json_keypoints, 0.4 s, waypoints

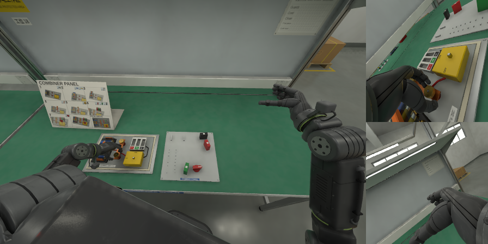R 538 -107 1282, 42 87 -26, 91 -41 9, 81, tips 13 -10 103, 18 89 104, 3 90 105, -11 90 102, -24 88 86. L 277 474 904, -1 0 -100, -98 19 1, 37, tips 13 -14 104, 20 -64 105, 5 -64 105, -8 -34 55, -18 -33 50. Base. Camera 123 30 1549, 59 23 -77, 37 -93 0
{"right": {"points": [487.4, -211.7, 1312.3, 492.5, -86.6, 1276.8, 583.7, -128.0, 1286.3], "thumb": [12.5, -10.3, 103.3], "index": [17.8, 89.0, 104.3], "middle": [3.3, 89.6, 105.3], "ring": [-10.5, 89.9, 102.2], "little": [-23.6, 87.8, 85.8]}, "left": {"points": [278.4, 473.7, 1023.9, 249.4, 479.3, 904.2, 305.6, 468.1, 903.7], "thumb": [12.6, -14.2, 104.4], "index": [19.9, -64.3, 105.1], "middle": [5.3, -64.0, 105.4], "ring": [-8.2, -34.2, 55.2], "little": [-17.6, -33.0, 49.8]}, "base": [0.0, 0.0, 0.000]}

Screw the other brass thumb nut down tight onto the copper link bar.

{"right": {"points": [488.1, -211.9, 1312.0, 493.1, -86.8, 1276.6, 584.3, -128.2, 1286.0]}, "left": {"points": [278.6, 473.1, 1024.7, 251.0, 465.2, 904.7, 305.6, 482.4, 904.6], "thumb": [12.9, -13.1, 104.3], "index": [19.9, -64.1, 105.1], "middle": [5.3, -64.2, 105.4], "little": [-17.4, -33.1, 49.9]}, "base": [-0.1, 0.0, 0.001]}
